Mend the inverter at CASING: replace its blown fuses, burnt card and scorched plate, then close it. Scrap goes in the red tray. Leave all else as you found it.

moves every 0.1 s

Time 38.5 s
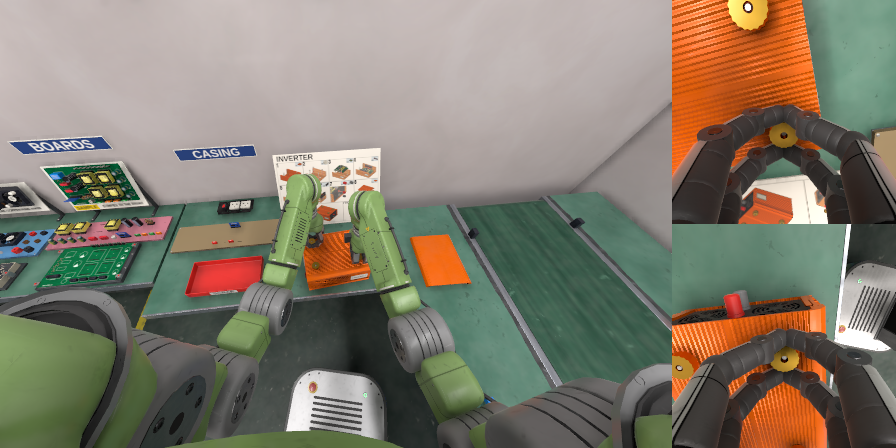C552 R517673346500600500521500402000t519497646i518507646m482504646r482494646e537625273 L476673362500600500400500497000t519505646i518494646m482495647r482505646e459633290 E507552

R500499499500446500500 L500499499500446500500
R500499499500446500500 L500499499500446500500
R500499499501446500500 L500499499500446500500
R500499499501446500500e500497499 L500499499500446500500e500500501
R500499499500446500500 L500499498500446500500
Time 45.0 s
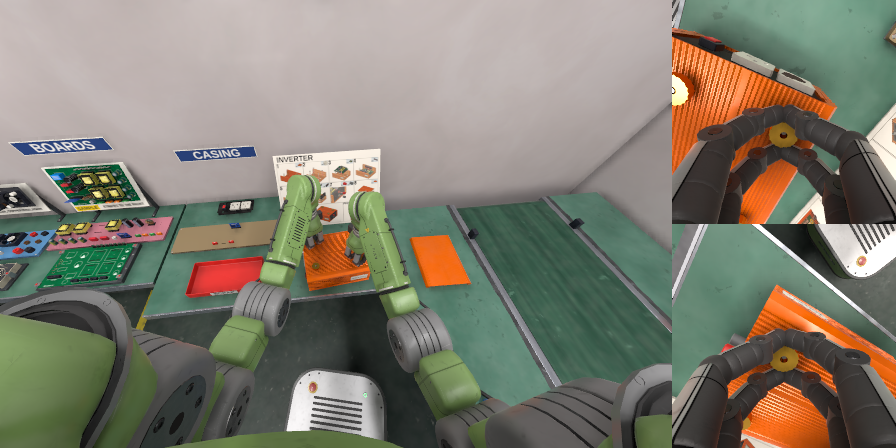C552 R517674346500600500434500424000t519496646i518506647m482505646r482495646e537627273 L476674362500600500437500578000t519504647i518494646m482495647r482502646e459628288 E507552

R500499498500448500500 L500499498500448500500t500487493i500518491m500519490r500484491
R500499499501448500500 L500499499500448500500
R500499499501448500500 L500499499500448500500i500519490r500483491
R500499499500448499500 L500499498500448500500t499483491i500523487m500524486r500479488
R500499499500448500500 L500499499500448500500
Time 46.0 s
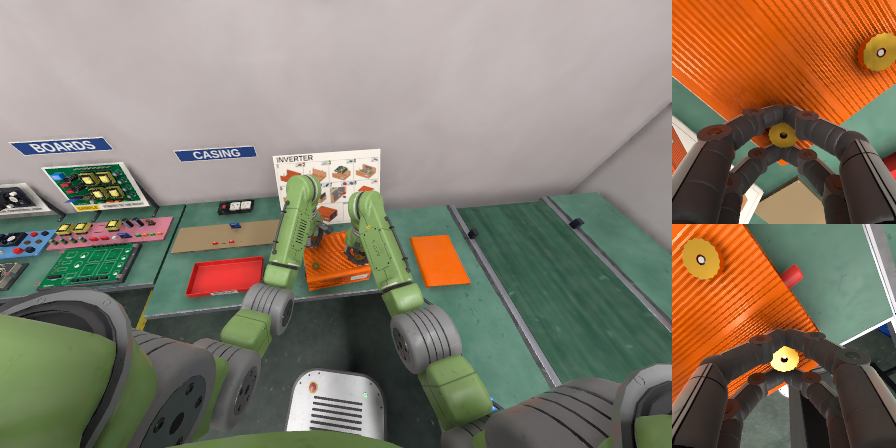C552 R517674346500600500595499468000t519496646i518506647m482505646r482495646e538619272 L476674362500600500453500412000t519504647i518494646m482495647r482502646e459635291 E507552

R500499499500448501500 L500499499500448500500t500486492i500521489m500521488r500481489
R501499499500448501500 L500499499500448500500r500482490
R501499499501461500500 L500499499500461500500
R500499499501482500500 L500499498500483500500t499484492i500523488m500523487r500480488
R500499499500496500500 Lr500479488
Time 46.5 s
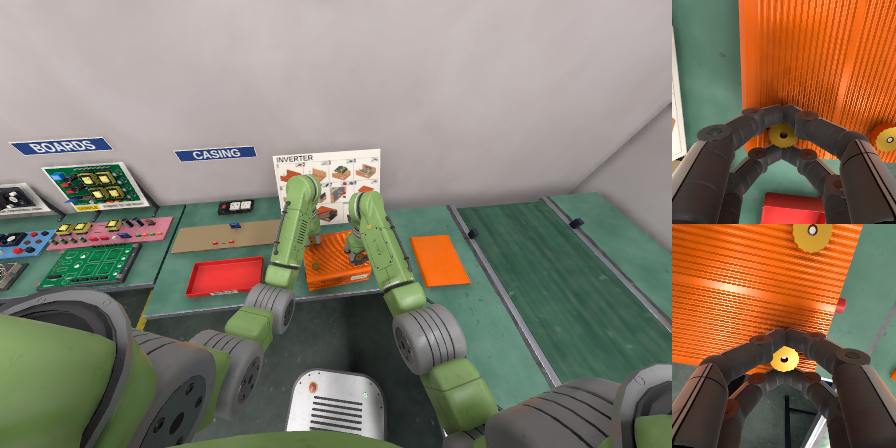C552 R517674346500600500591500541000t519496646i518506647m482505646r482495646e538616271 L476674362500600500525500403000t519504646i518494646m482496647r482502646e459637291 E507552

L500499499t499489495i500516492m500516492r500486493
Lt500490495i500515493m500515493r500488494
Rt499511493i500481489m500483490r500518490 Lt500493496i500511494m500511494r500491495
Rt499498498i500497496m500498497r500502497 Lt500505499i500499498m500498498r500505499
Rt500484500i500513499m500515500r500486500 Lt499516500i500486500m500484500r500518501
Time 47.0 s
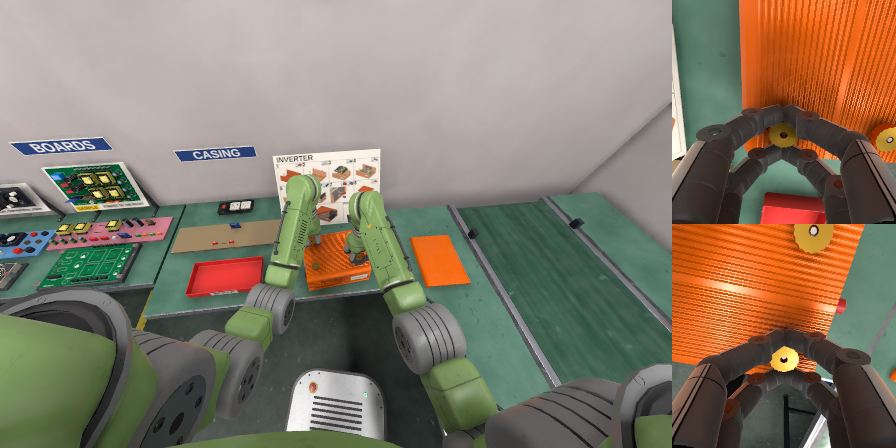C552 R517674346500600500591500541000t518494646i518506646m482506646r482494646e538616272 L476674362500600500524500403000t519506646i518493646m482496646r482503645e459637291 E507552

Rt500481501i500519501m500519501r500481501 Lt500519501i500482501m500480501r500521502
Ri500517502 Lt500514500i500484501m500482501r500518501
Lt500506500m500491500r500509500
Li500497500
hold
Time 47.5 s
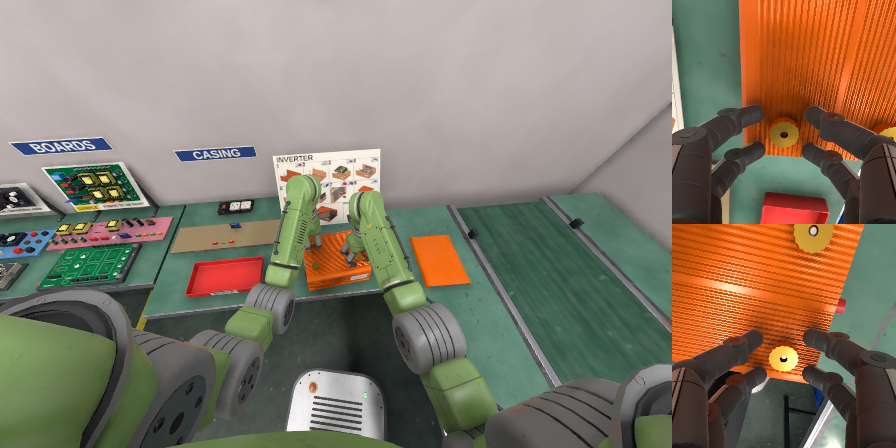C552 R517674346500600500591500541033t518476647i518524647m482524647r482475647e538616272 L476674362500600500524500403033t518524647i518475647m482475646r482525646e460637291 E507552

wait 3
R500500498
R500500497 L499499498
R501499496 L498499498
R503500494 L495500498
R504500492t500501500i500499500m500499500r500501500 L492500497t500499500
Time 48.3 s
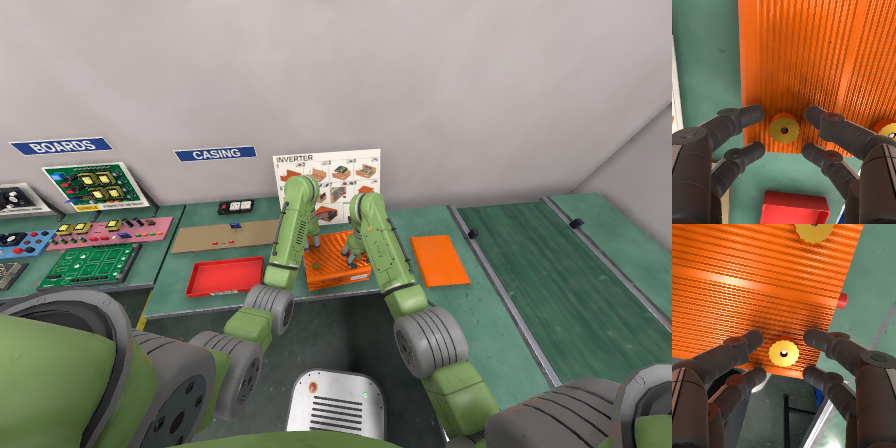C552 R518674344500600500591500541033t518476647i518524647m482524647r482475647e538616270 L474674362500600500524500403033t518524647i518475647m482475646r482525646e459638291 E507552

R504500491t500506500i500494500m500494500r500507500 L491500496t500493500i500506500m500506500r500495500
R504500492t500512500i500488500m500488500r500512500 L493499497t500488500i500512500m500511500r500489500
R503500494t500502499i500497499m500497499r500503499 L496499498t500492500i500512500m500512500r500489500
Rt500506498i500491497m500491497r500509497 Lt500500499i500501500m500505500r500496500
Rt500511495i500484493m500487494r500514494 L499500499t500500499m500504500r500496500
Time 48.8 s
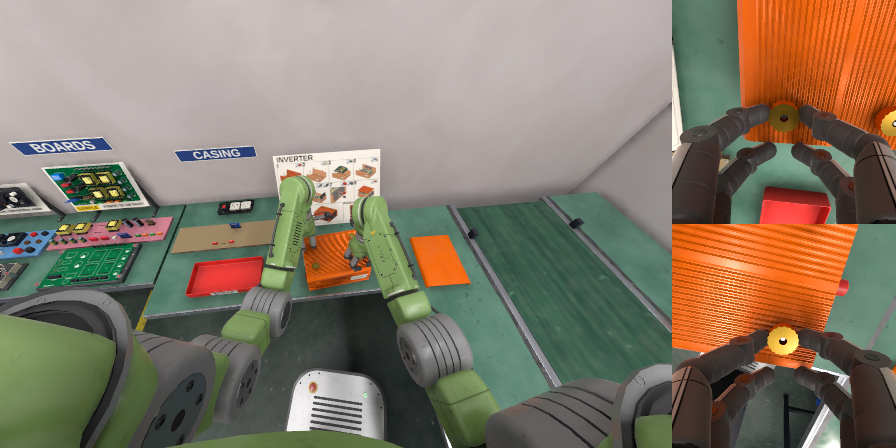C552 R519674342500600500591500541021t519481646i518518646m482514645r482486645e539617267 L472674361500600500524500403023t519519647i518481648m482486647r482515646e458638290 E507552

Rt500512495i500483493m500486494r500514494 Lt500490497i500511496m500506497r500494498
Rt500507498i500491497m500497499r500503499 Lt500485495i500519493m500513494r500487494
Rt500505498i500493498m500504502r500496502 Lt500482493i500524491m500517492r500483492
Lm500512494r500488494
Rt500506498 Lm500509496
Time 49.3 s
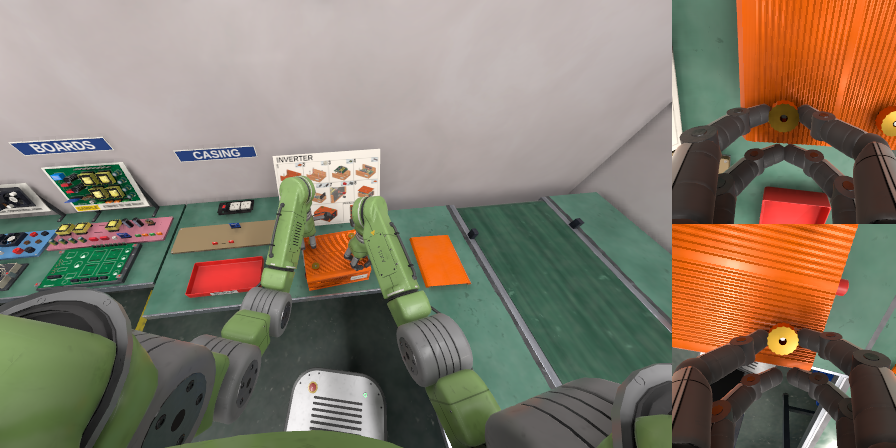C552 R519674342500600500591500541021t519481646i518518646m482510644r482490644e539617267 L472674361500600500524500403019t519517647i518482647m482495643r482506643e458638290 E507552

R500498499r500499500 L499498499t500485494i500520492m500506497r500494497
R500497499 L499496499t500489496i500513495m500501500r500499500
R500493499 L500493499t499490497i500513496m500500501r500500501
R500490498 L500489499t499488496i500515494m500502499r500498499
R500487498 L500487499t499490497i500513496m500501500r500499500
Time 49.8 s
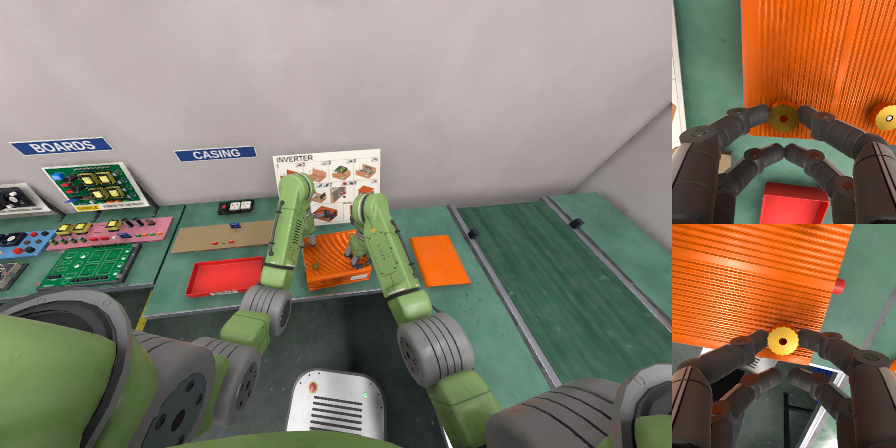C552 R519671342500600500591500541021t519481646i518518646m482511644r482490644e539616267 L472671361500600500524500403020t518517647i518482647m482494643r482507644e458637290 E507552

R500485499e499498503 L500485499i500512496m500500499r500500499
R500488500 L500487499t500491497
R500494499
L500499498i500513496r500499500
R500499499
Lt500490497i500514495m500502500r500498500
